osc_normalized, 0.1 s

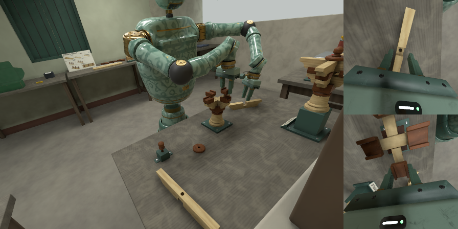R 402 38 184, 0 -1 -100, -99 17 0, 37. L 423 245 71, -12 -17 -98, -82 58 0, 40. Base. Camera 788 -667 510, -67 55 -50, 68 72 -11

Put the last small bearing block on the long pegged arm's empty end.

[0.001, -0.007, -0.009, 0.000, 0.000, 0.000, 1.00, 0.000, 0.000, 0.000, 0.000, 0.000, 0.000, 0.27, 0.000, 0.000, 0.000]
